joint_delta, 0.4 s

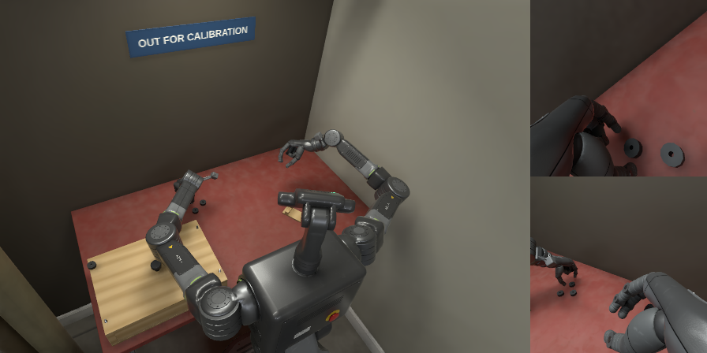R joints 70 67 -56 87 116 -59 7, 523 -295 1091, -10 64 -76, 96 25 9, 22, tips 15 28 125, 24 66 125, 6 66 126, -10 41 66, -21 39 60. L joints 77 12 -82 52 48 -58 49, 682 76 893, 0 0 -100, -100 0 0, 28, tips 16 -16 124, 15 -76 125, 7 -44 74, -10 -40 66, -21 -39 59. Torso joints 319. Base. Camera -318 369 2026, 59 -41 -69, -49 -87 9

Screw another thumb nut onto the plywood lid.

R500500500500500500500499t500500499i500500500m500500499r500500499l501500499 L488484498472487511512501t500500500i500500500m500500500r500500500l500500500 B500500500
